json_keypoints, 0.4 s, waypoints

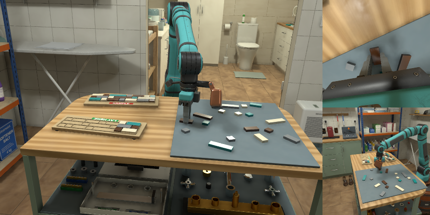R 751 -155 26, 0 0 -100, -84 54 1, 24. Camera 1756 -537 492, -90 25 -37, 26 97 2
{"arm": {"points": [751.5, -155.8, 145.6, 769.4, -167.1, 25.5, 732.6, -143.8, 25.7]}}

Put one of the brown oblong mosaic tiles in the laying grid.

{"arm": {"points": [747.3, -190.0, 180.2, 755.4, -194.7, 60.1, 738.3, -184.3, 60.2]}}
